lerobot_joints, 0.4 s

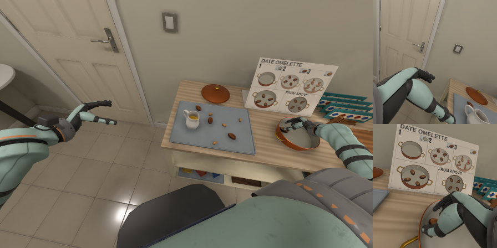R joints -29 56 31 81 94 -41 31, 288 -690 70, 43 30 -85, 58 -81 1, 24, tips 13 14 105, 12 65 105, 6 36 62. L joints 27 52 -18 133 63 -60 110, 451 106 287, 13 -88 -45, -99 -16 3, 81, tips 13 10 103, 18 -89 104, 3 -89 105. Torso joints 270. Base. Camera 114 -28 607, 54 -22 -81, -34 -94 3
{"right_j1.pos": -28.7, "right_j2.pos": 55.5, "right_j3.pos": 30.7, "right_j4.pos": 80.5, "right_j5.pos": 93.8, "right_j6.pos": -40.7, "right_j7.pos": 31.1, "right_grip.pos": 30, "right_thumb_x.pos": 12.9, "right_thumb_y.pos": 13.6, "right_thumb_z.pos": 104.6, "right_index_x.pos": 12.3, "right_index_y.pos": 64.7, "right_index_z.pos": 105.3, "right_middle_x.pos": 5.5, "right_middle_y.pos": 36.3, "right_middle_z.pos": 62.0, "left_j1.pos": 26.6, "left_j2.pos": 51.9, "left_j3.pos": -18.1, "left_j4.pos": 133.1, "left_j5.pos": 62.9, "left_j6.pos": -60.1, "left_j7.pos": 109.8, "left_grip.pos": 100, "left_thumb_x.pos": 12.7, "left_thumb_y.pos": 10.3, "left_thumb_z.pos": 103.3, "left_index_x.pos": 17.8, "left_index_y.pos": -89.0, "left_index_z.pos": 104.3, "left_middle_x.pos": 3.4, "left_middle_y.pos": -89.5, "left_middle_z.pos": 105.3, "t1.pos": 269.5, "forward.pos": 0.0, "left.pos": 0.0, "turn_left.pos": 0.0}

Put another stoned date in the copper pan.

{"right_j1.pos": -33.5, "right_j2.pos": 47.2, "right_j3.pos": 29.7, "right_j4.pos": 105.9, "right_j5.pos": 63.2, "right_j6.pos": -44.0, "right_j7.pos": 66.5, "right_grip.pos": 31, "right_thumb_x.pos": 13.2, "right_thumb_y.pos": 13.6, "right_thumb_z.pos": 104.6, "right_index_x.pos": 12.3, "right_index_y.pos": 64.7, "right_index_z.pos": 105.3, "right_middle_x.pos": 5.5, "right_middle_y.pos": 36.7, "right_middle_z.pos": 61.9, "left_j1.pos": 26.8, "left_j2.pos": 51.9, "left_j3.pos": -18.1, "left_j4.pos": 133.1, "left_j5.pos": 63.0, "left_j6.pos": -60.3, "left_j7.pos": 110.0, "left_grip.pos": 100, "left_thumb_x.pos": 12.7, "left_thumb_y.pos": 10.2, "left_thumb_z.pos": 103.3, "left_index_x.pos": 17.8, "left_index_y.pos": -89.0, "left_index_z.pos": 104.3, "left_middle_x.pos": 3.4, "left_middle_y.pos": -89.4, "left_middle_z.pos": 105.3, "t1.pos": 268.5, "forward.pos": 0.0, "left.pos": 0.0, "turn_left.pos": 0.0}
